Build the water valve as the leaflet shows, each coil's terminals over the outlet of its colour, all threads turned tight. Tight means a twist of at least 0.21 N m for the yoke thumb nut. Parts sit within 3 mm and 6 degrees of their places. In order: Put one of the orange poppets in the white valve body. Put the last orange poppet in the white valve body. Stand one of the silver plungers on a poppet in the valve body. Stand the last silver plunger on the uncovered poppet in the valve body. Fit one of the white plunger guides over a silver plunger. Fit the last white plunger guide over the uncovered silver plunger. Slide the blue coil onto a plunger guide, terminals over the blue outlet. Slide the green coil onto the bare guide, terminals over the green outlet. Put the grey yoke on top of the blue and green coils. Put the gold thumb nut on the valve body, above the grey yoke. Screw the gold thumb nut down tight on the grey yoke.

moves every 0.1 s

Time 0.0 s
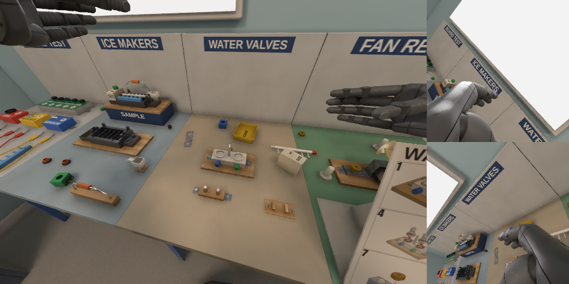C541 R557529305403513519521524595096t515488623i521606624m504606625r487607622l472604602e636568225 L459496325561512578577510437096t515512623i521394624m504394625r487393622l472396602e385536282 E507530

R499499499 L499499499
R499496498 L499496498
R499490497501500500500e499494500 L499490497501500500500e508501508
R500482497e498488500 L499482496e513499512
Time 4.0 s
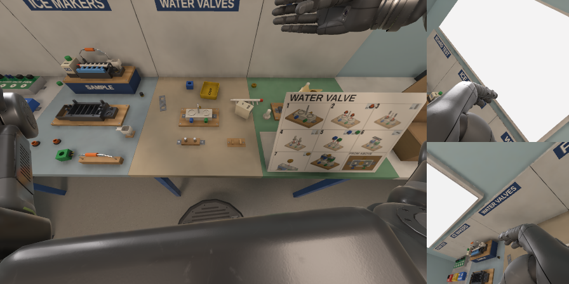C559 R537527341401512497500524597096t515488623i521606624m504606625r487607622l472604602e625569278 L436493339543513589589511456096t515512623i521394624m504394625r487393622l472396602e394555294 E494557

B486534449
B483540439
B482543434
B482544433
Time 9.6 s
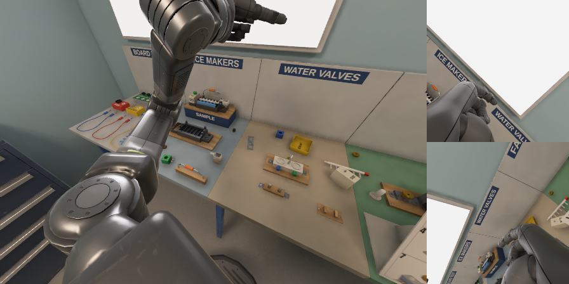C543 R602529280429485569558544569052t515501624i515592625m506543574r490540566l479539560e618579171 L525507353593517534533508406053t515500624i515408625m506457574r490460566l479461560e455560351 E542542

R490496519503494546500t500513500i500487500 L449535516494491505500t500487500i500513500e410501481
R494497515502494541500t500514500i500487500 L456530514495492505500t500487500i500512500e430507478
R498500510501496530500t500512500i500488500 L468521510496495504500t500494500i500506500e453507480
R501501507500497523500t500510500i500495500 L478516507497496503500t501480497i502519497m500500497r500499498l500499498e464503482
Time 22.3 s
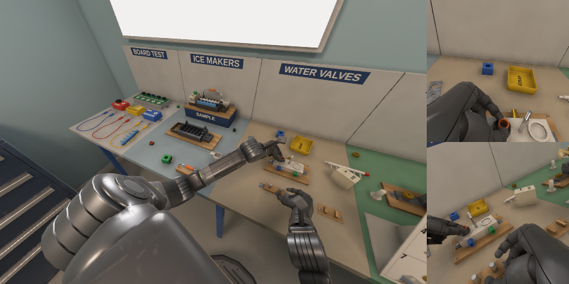C543 R563628316475557578595500531018t515523624i515570625m506543575r490540566l478539560e562634200 L574628358568572486479501402004t514467624i516440626m507455563r490457556l478458551e466622315 E542542

L500504499t502486496
L500503500
L500501500
hold
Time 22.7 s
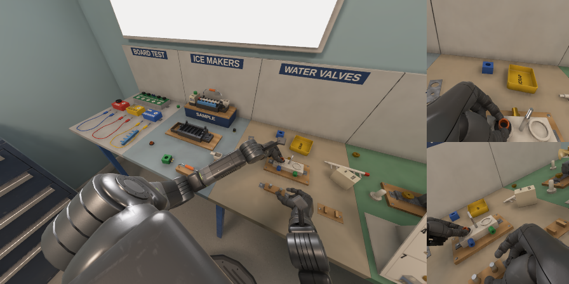C543 R563628316475557578595500531018t515523624i515570625m506543575r490540566l478539560e562634200 L574630358568572486479501402004t515467624i516441626m507455563r490457556l478458551e466623315 E542542

hold
Lt501493498i501507498
Lt499500500i499500500
Lt500501500i500499500
Lt500502500i500498500
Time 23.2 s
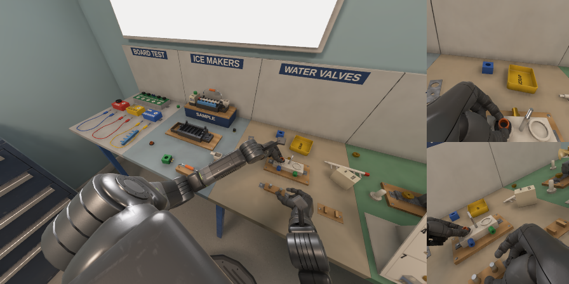C543 R563628316475557578595500531018t515523624i515570625m506543575r490540566l478539560e562634200 L574629358568572486479501402005t515468624i516439626m507455563r490457556l478458551e466623315 E542542

Lt500503500i500498500
Lt500504500i500498500
Lt499510500i499491499m500500502r500502504l501502502
Lt499516500i499485499m500501507l501503503
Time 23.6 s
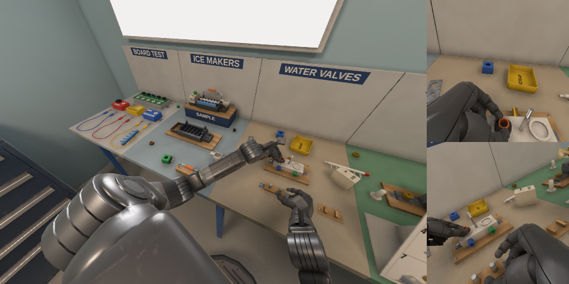C543 R563628316475557578595500531018t515523624i515570625m506543575r490540566l478539560e562634200 L574630358568572487479501402008t516469624i516436625m507455563r490457556l478459551e466623315 E542542

Lt499518500i499486499m500500505r500502507l500502505
Lt498517500i499494500m500500506r500500504
Lt500503500i500501500m499500505r500500503l500500502
Lt500496501i500503501r500500502l501500502
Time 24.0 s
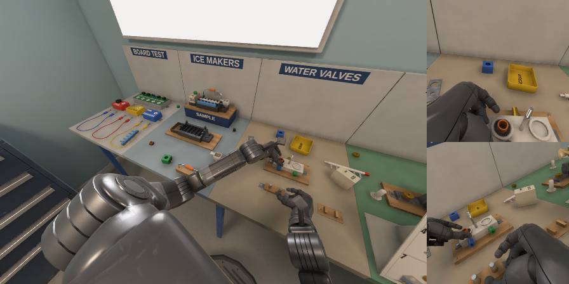C543 R563628316475557578595500531018t515523624i515570625m506543575r490540566l478539560e562634200 L574630358568572486479501402031t515486624i515424625m507456571r490459562l478461556e466623315 E542542

Lm500501503r500500502
Lr500500502l501500502
Lt500498500m500500501r500500502l500500502
hold
L500498500r500501501
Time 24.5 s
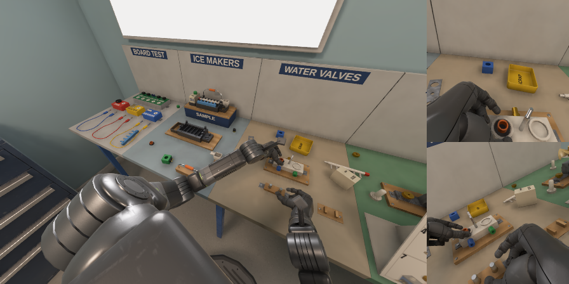C543 R563628316475557578595500531018t515523624i515570625m506543575r490540566l478539560e562634200 L574630358568572486479501402024t515480625i515426626m506457574r490459565l479461559e466623315 E542542

L498495500
L496490500
L495484500
L492476501500499501500
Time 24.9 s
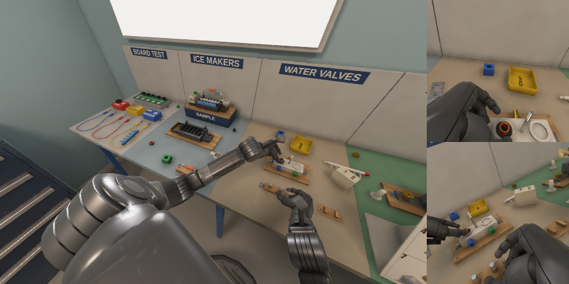C543 R563628316475557578595500531018t515523624i515570625m506543575r490540566l478539560e562634200 L573626358568572487480501402024t515480625i515426626m506457574r490460566l478461559e465622316 E542542

L487466502500496501500e498491512
L480457504500494501500
L472449505500492501500
L463451506499491502500
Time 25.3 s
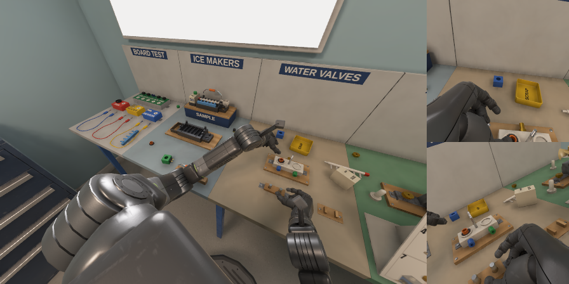C543 R563628316475557578595500531018t515523624i515570625m506543575r490540566l478539560e562634200 L566612360568573491486501401024t515480625i515426626m506457574r490460566l478461559e464618321 E542542

L453459509499490502500
L445473511499490502500
L439486512499490502500e458494503
L437495513499491502500
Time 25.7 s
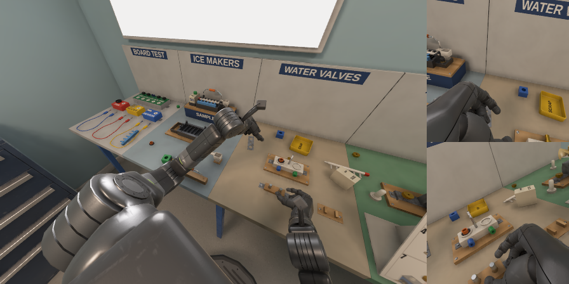C543 R563628316475557578595500531018t515523624i515570625m506543575r490540566l478539560e562634199 L545598364567574500500500400024t515480625i515426626m506457574r490460566l478461559e453615325 E542542

L436498513499491502500
L436500513500491502500
L437500513500491502500
L438499513500491502500
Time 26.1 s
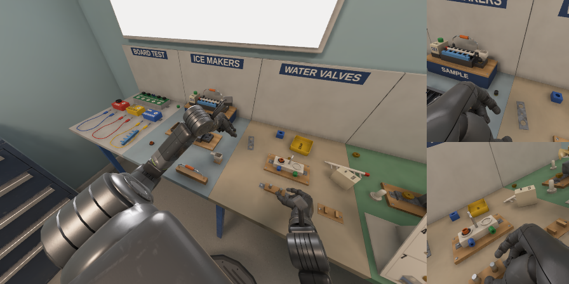C543 R564628316475557578595500531018t515523624i515570625m506543575r490540566l478539560e562634199 L515597370565576509515499401024t515480625i515426626m506457574r490460566l478461559e433613319 E542542

L437499514499491502500
L437500514499491502500
L438500514499491502500
L438500514500491502500
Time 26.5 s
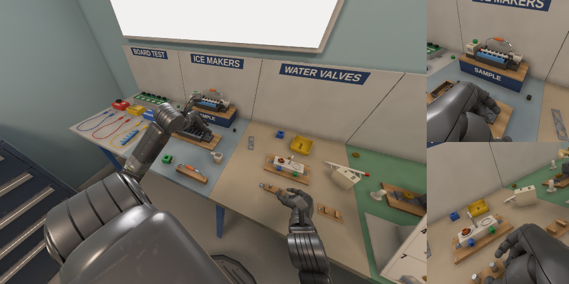C543 R564628316475557578595500531018t515523624i515570625m506543575r490540566l478539560e563634199 L489597377562577516528498404024t515480625i515426626m506457574r490460566l478461559e419612308 E542542

L437500514500491502500
L438500514499491502500
L438500514499491502500
L438500514500491502500e489498484
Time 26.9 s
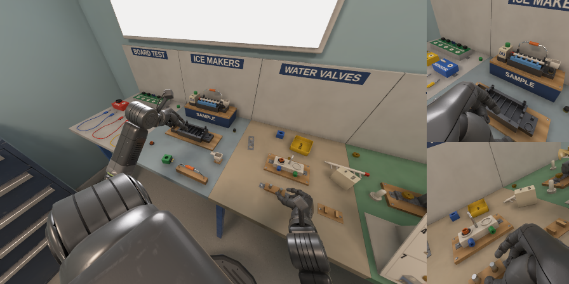C543 R564628316475557578595500531018t515523624i515570625m506543575r490540566l478539560e563634199 L462597383558578523539498408024t515480625i515426626m506457574r490460566l478461559e413613299 E542542

L438499514500491502500e489497487
L438500514500490502500e491496491
L439503514499490502500e493497493
L441511513499490502500e495499492
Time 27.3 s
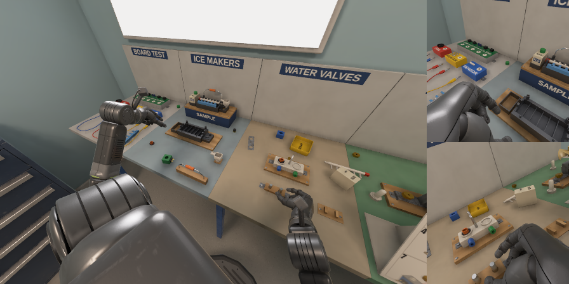C543 R564628316475557578595500531018t515523624i515570625m506543575r490540566l478539560e563634199 L439598388553579530550499413024t515480625i515426626m506457574r490460566l478461559e410612295 E542542

L445523513500489502500e498504488
L455536510500489502500
L467545508499490502500
L478547505499492502500
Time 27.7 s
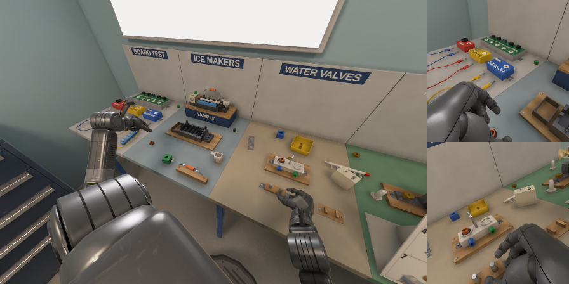C543 R564628316475557578595500531018t515523624i515570625m506543575r490540566l478539560e563634199 L415611393546581536563499422024t515480625i515426626m506457574r490460566l478461559e411614289 E542542

L486543504500494502500
L491536503500496501500
L495528502
L498518500
